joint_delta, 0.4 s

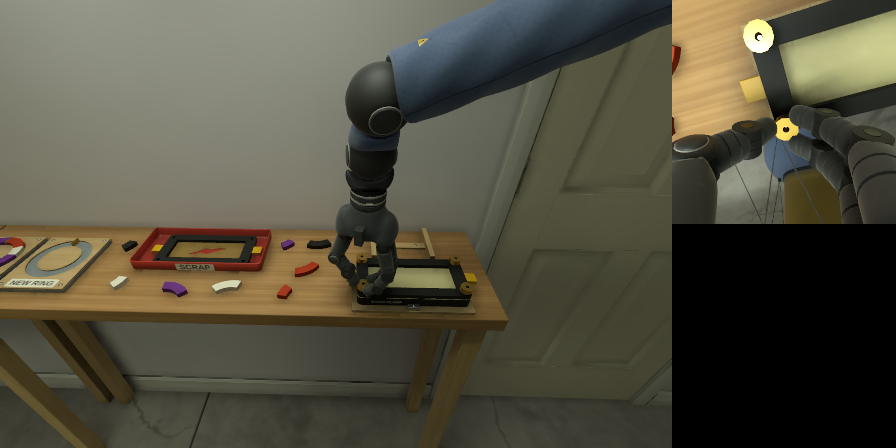R joints 128 22 -121 123 -59 22 -64, 607 -36 950, -1 0 -100, -32 -95 0, 10, tips 0 -18 176, 15 14 177, -15 15 177. Torso joints 580. Base. Head 2 35. Camera 144 0 1413, 82 3 -58, 3 -100 0

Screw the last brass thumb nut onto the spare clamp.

R476511529497465492946490t500513495i500491497m500490496 T501 B500500500 E500500
